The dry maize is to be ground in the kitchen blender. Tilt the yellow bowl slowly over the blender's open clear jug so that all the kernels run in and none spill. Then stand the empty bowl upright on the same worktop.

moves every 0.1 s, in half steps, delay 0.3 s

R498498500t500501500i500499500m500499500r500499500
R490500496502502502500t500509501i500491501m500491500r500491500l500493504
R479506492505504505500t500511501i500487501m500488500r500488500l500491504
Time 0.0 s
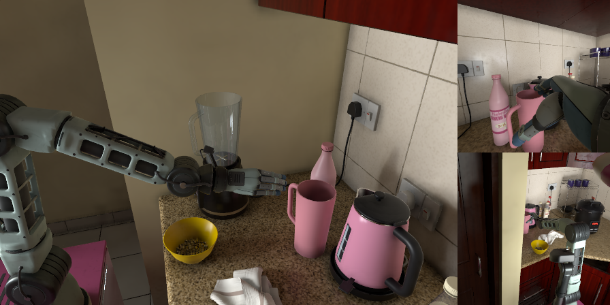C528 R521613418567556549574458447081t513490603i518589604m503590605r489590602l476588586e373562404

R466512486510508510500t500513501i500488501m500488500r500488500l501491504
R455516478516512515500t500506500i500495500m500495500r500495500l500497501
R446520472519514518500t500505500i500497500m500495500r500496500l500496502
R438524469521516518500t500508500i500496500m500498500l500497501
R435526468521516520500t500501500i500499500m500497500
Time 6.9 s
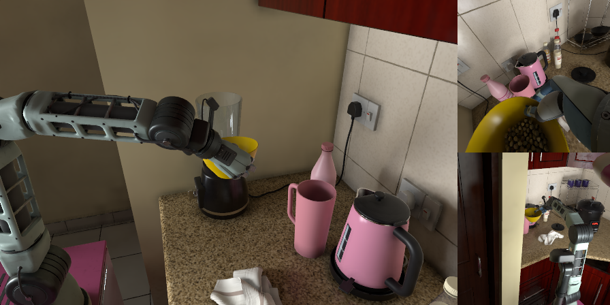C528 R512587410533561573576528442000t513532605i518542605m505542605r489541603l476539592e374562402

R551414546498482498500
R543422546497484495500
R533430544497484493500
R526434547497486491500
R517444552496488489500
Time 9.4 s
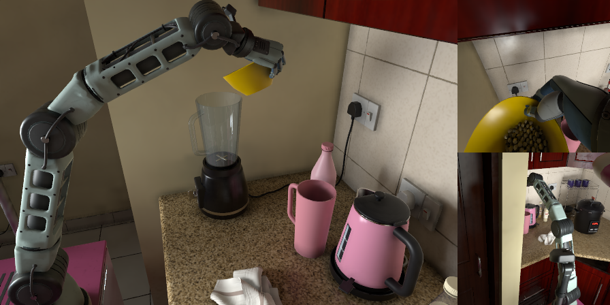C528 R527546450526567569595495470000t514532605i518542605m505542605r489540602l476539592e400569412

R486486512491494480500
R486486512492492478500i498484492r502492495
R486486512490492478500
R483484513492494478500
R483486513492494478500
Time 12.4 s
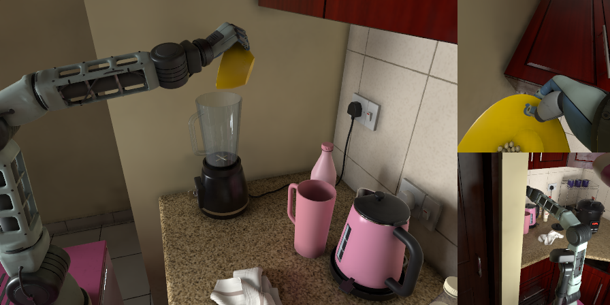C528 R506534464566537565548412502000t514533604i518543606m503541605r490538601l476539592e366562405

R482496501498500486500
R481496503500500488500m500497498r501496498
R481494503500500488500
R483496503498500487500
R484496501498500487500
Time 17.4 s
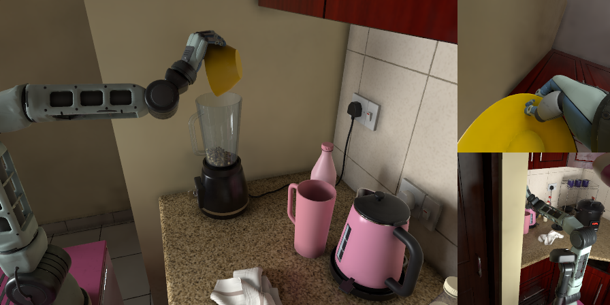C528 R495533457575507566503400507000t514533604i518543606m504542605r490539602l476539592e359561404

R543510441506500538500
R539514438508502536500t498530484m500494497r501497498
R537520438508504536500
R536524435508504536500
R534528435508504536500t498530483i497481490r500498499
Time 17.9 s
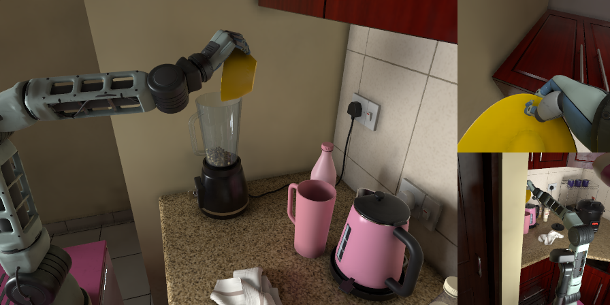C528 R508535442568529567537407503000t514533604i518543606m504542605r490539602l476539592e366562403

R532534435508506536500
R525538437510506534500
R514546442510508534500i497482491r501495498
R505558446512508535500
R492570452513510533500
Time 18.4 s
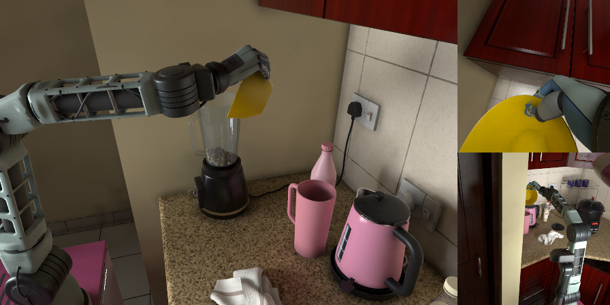C528 R518544424558546567566425494000t512533604i518542605m503542606r490541602l476539592e373562402

R483580458513512533500
R472586465513514531500
R467592470511514528500
R459594477512514526500
R457592480512514524500
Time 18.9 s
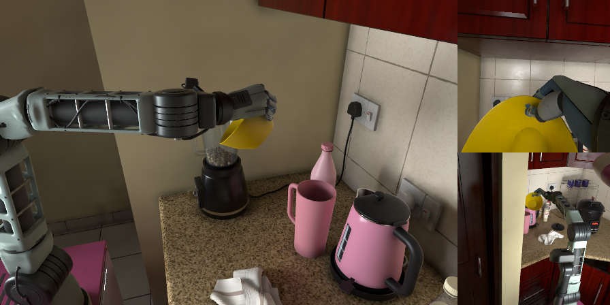C528 R517564411548555568585451480000t512533604i518542606m503542606r490541603l476539592e370562401

R452592483510514522500
R451592487511514520500t500530483r501494497
R449592489511514520500
R449592489509514520500
R449590489509514518500
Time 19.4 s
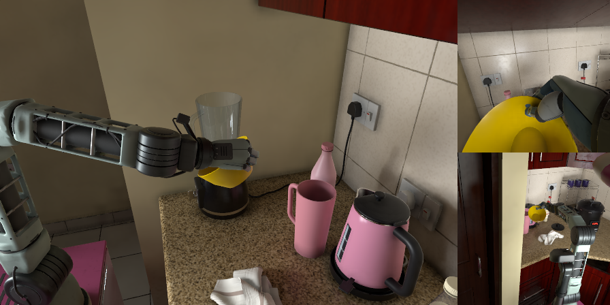C528 R506590405545557569589474464000t512533604i518542605m503542606r490541603l476539592e359561402

R449592489511514518500
R449594489511514520500
R451590489509514520500
R453586490509512518500
R459582491509510516500t501531483m501493496
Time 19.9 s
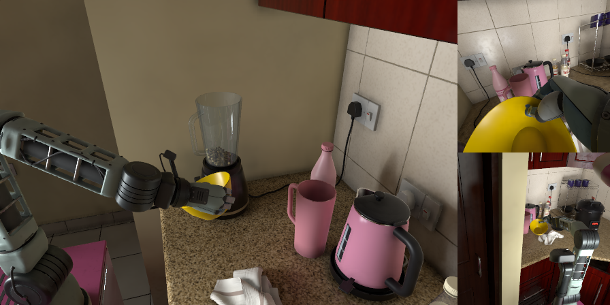C528 R493616402544558569586494450000t512532604i518542605m503542606r490541603l476539592e351562403

R467578494508510514500
R474572495504508511500
R484558497
R494540499
R498520500500500502500
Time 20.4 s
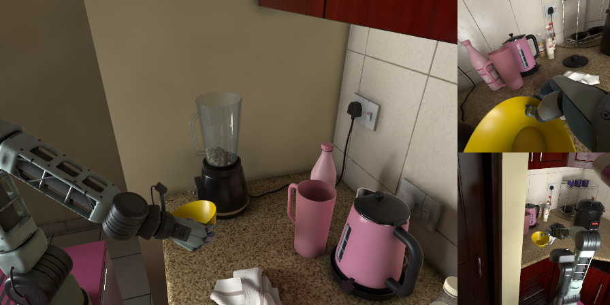C528 R482639399543559569580510441000t512532604i518542605m503542606r490541603l476539592e351562402

R500506500
hold
R498498502
R498498502502500500500
R498502502503500505500
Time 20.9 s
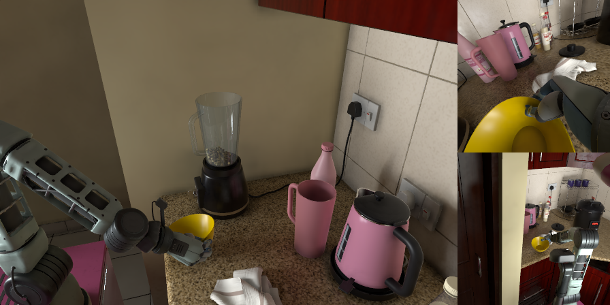C528 R481647399542560568579512440000t512532604i518542605m503542606r490541603l476539592e355562402

R500506500506500511500t502531483
R500512498509500516500
R500516498511500520500
R498520500510500522500
R498518500508502522500
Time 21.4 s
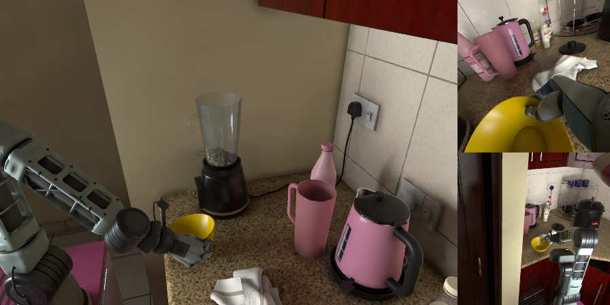C528 R481649399539560570579518441000t512532604i518542605m503542606r490541603l476539592e357561402

R500514500507502516500
R500514500506500511500
R498516500
R498516500
hold
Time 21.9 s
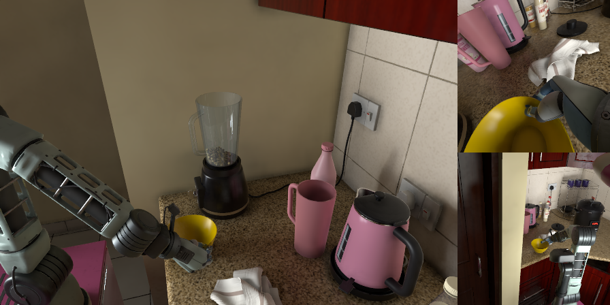C528 R481654399529559575573537442000t512532604i518542605m503542606r490541603l476539592e363561401

hold
hold
hold
hold
R500500502
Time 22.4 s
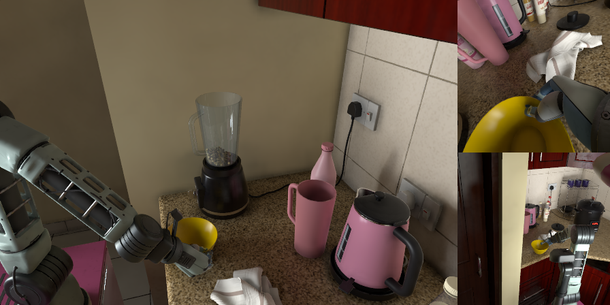C528 R481657399528559575573538443000t513532604i518542605m503542605r490541603l476539592e365561401

hold
hold
Rt503531483r501494497
hold
Rt501524489i498487494m501494497r501495497
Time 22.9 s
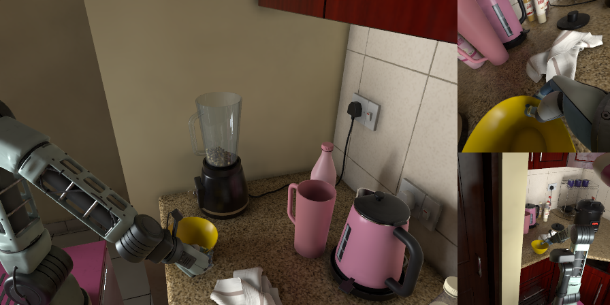C528 R481657399528559575573538443000t513532604i518542605m503542605r490541603l476539592e365561401

Rt500509497i499495498m500498499r500499499
R498496502t500499500i500501500m500501500r500501500l500501500
Rt499498500i501502500m500502500r500503500l500503500
Rt499497500i500503500m500504500r500504500l499504500
R500496500t500497499i500505500m500505500r500504500l500504500
R498492500t500489499i500512500m500510499r500511500l500517500
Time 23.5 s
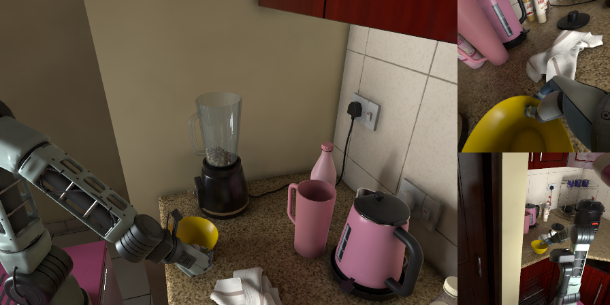C528 R481657399528559576573538443000t513530605i518543606m503543606r490542602l477540592e365561401

R497482495t500483500i500522500m500520500r500520500l500522500
R495472491t500477500i500525500m500522500r500523500l500523501
R494466489t500474500i499527500m500523501r500525501l499525498
R492464486t500476499i499524499m500524501r500522501l500521496
R493462484m500520500r500518499l501513496
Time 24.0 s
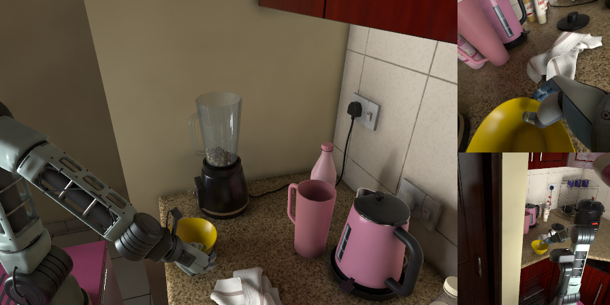C528 R481654399528559576573538443029t513517605i518559606m503558605r490558602l476559592e363561401

R493458483i500509498r500512499l502509496
R490446476m500506499r500508499l501506497
R485434469
R484428467
R486428467
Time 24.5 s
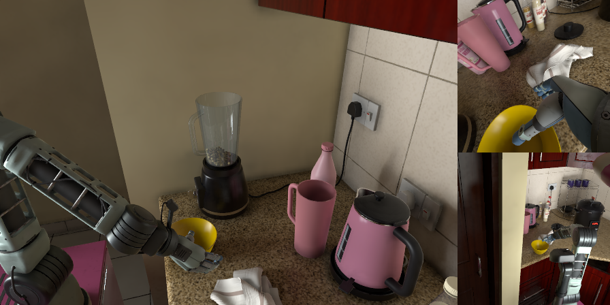C528 R479644394528559575573538443081t513490603i517588605m503588606r490587603l477584588e356561402

R488444474
R491458480
R495478491
hold
hold
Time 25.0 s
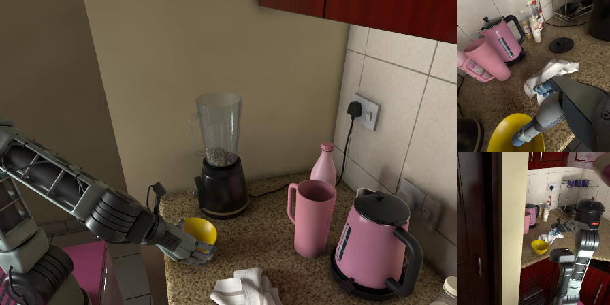C528 R476628386528559575573538443081t513490603i517587605m503590606r490590602l476587586e350562403

hold
hold
hold
hold
hold
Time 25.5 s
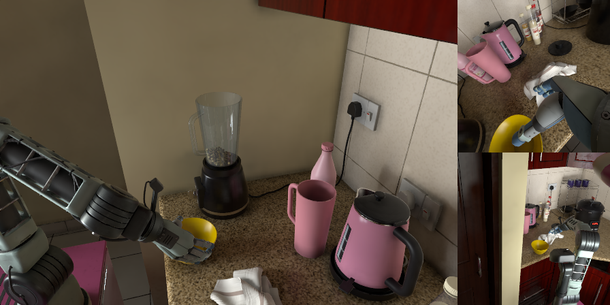C528 R476626385528559575573538443081t513490603i517587605m503590606r490590602l476587586e350562403

hold
hold
hold
hold
hold
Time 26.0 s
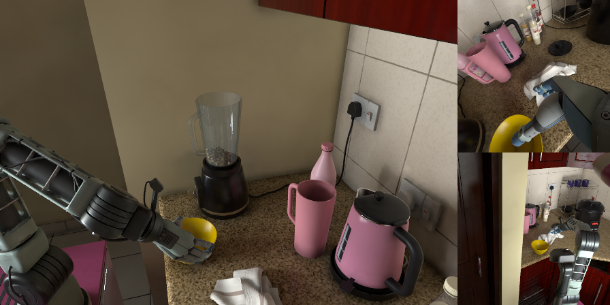C528 R476626385528559575573538443081t513490603i517587605m503590606r490590602l476587586e350562403

done
